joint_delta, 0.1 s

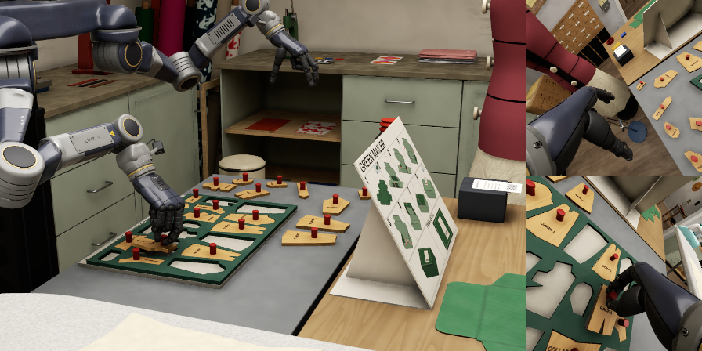R joints 47 62 -109 122 24 -91 82, 386 -135 48, -9 -9 -99, 99 -8 -8, 7, tips 15 34 125, 24 54 126, 6 57 125, -10 41 63, -21 39 57. L joints 80 76 -47 84 72 -93 -8, 458 502 289, 0 0 -100, -100 0 0, 96, tips 15 12 123, 23 -106 124, 6 -106 125, -10 -40 66, -21 -39 60. Torso joints 549. Base. Camera 1099 -1389 612, -35 89 -29, 93 36 -1

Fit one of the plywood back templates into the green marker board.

R496496497494495503501493t501504499i499497499m500499500r500500500l500500500 Lt500500500i500500500m500500500r500500500l500500501
